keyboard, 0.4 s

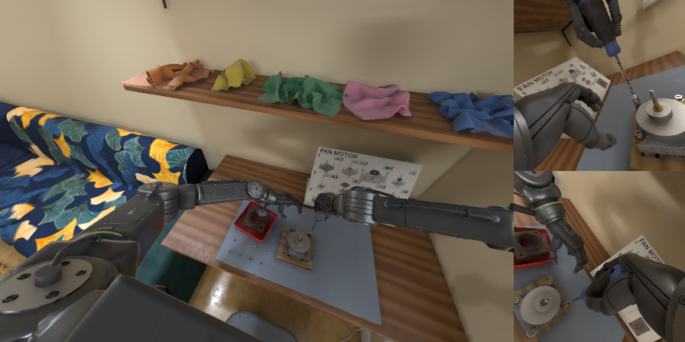R 210 507 298, -2 100 -4, -3 4 100, 22, tips 14 21 104, 21 55 106, 5 55 105, -9 36 47, -18 35 43. L 141 612 360, 39 90 -18, -91 35 -22, 49, tips 13 -8 104, 20 -70 106, 5 -70 105, -8 -34 55, -18 -33 50. Base. Camera 754, 0 71 70, 100 0 0

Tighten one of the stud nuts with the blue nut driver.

R> s3 k1 q36 x15 L> s1
